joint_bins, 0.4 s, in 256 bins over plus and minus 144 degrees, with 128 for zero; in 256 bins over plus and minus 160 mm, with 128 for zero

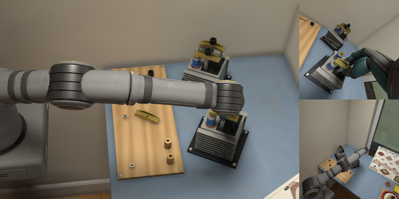R joints 30 61 37 52 5 60 -74, 630 -24 154, -1 3 -100, 52 85 2, 13, tips 12 26 104, 20 52 105, 5 53 105. Torso joints 579. Base. Camera 355 -720 1071, 8 64 -77, 99 -12 0

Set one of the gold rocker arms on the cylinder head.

128 129 128 127 128 128 128 1 128 128 128 128 128 128 128 128 128 128 128 128 128
